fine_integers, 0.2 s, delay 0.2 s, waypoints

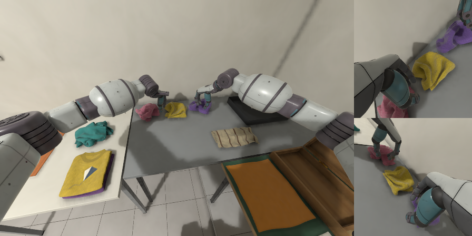R 829 -296 944, 1 0 -100, 88 47 1, 36, tips 22 30 153, 30 86 155, 6 86 155. L 888 -27 912, 0 0 -100, -94 34 0, 31, tips 22 -32 153, 30 -84 155, 6 -84 155. Base. Head -10 42. Camera 212 -15 1415, 73 -13 -67, -17 -98 0
82930,-29564,94377,16117,26830,111,3590,2158,2962,15314,2952,8608,15451,577,8576,15459,88842,-2664,91185,18004,-25710,-15,3142,2166,-3203,15296,2996,-8394,15467,605,-8377,15451,0,0,0,-1747,7345

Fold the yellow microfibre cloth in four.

82985,-29479,94418,16263,26758,147,3599,2180,2951,15309,2955,8601,15451,571,8649,15466,90981,-5546,88286,19830,-24435,-55,3115,2192,-3183,15306,2999,-8311,15419,603,-8357,15405,-8,-1,-1,-1757,7346
